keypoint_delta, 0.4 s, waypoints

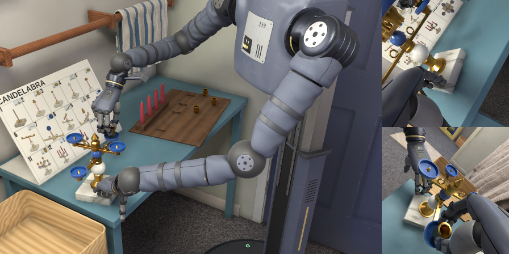R -248 698 1206, 0 100 1, -42 1 -91, 20, tips 15 29 124, 24 64 125, 6 63 125, -10 42 56, -22 41 51. L -212 846 1000, -16 98 8, 51 16 -84, 96, tips 15 12 123, 21 -98 126, 4 -106 125, -13 -107 122, -28 -104 102. Base. Camera 882, 1 49 87, 100 -3 0

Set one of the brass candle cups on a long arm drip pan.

R500501501507500470492500527t501513497i499494498m500494498r500500501l500500500 L500500500497499504502501496t500500500i500493498m500500501 B500500500
